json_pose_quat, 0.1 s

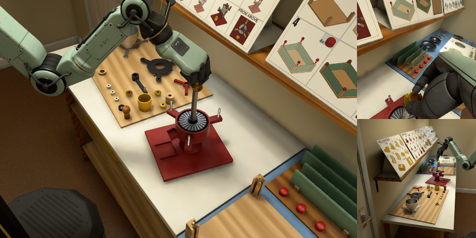R 435 -542 323, 36 -2 -93, -8 -100 -1, 9, tips 19 37 149, 21 75 150, 8 54 76, -13 52 68. Base. Camera -205 -892 885, 59 37 -71, 56 -83 3
{"arm": {"position": [0.435, -0.542, 0.323], "rotation": [0.001, 0.982, -0.040, 0.182], "gripper": 0.009, "thumb": [0.019, 0.037, 0.149], "index": [0.021, 0.075, 0.150], "middle": [0.008, 0.054, 0.076], "ring": [-0.013, 0.052, 0.068]}, "base": [0.000, 0.000, 0.000]}

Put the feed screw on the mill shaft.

{"arm": {"position": [0.435, -0.542, 0.316], "rotation": [-0.006, 0.982, -0.037, 0.184], "gripper": 0.000, "thumb": [0.021, 0.052, 0.145], "index": [0.023, 0.060, 0.145]}}
